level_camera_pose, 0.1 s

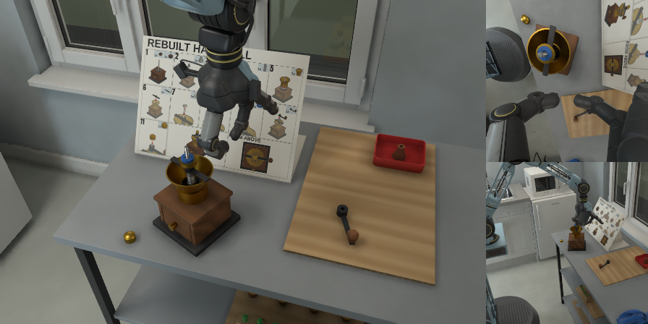R -41 547 678, 0 100 0, 50 0 87, 23, tips 0 -25 158, 30 123 159, 0 22 160, -30 125 157. Base. Camera 769, -2 66 75, 100 3 0
R490637420500600500550500587023t500500500i500500500m500500500r500500500 B500500500

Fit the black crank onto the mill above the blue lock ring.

R503642420500600500540500592024i500502499
